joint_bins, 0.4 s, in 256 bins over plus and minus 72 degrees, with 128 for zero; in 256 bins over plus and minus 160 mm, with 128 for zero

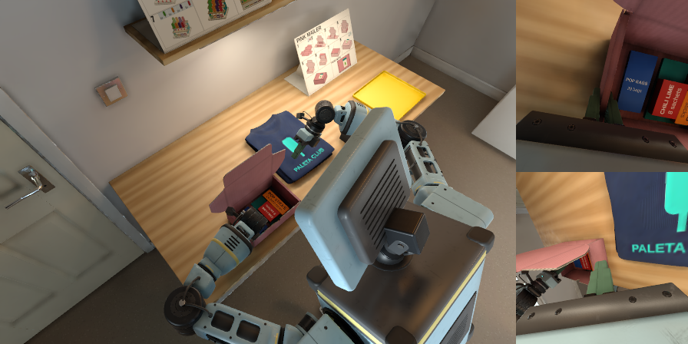R joints 107 49 -73 88 108 -75 35, 573 -203 154, 4 56 -83, 3 -83 -56, 0. L joints 113 37 -97 115 68 -80 81, 488 135 47, 24 1 -97, 0 -100 0, 9. Torso joints 392. Base. Camera 160 356 1090, 41 -35 -84, -66 -75 0

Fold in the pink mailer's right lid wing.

124 107 130 96 144 127 116 1 128 128 128 128 128 128 128 0 129 128 128 128
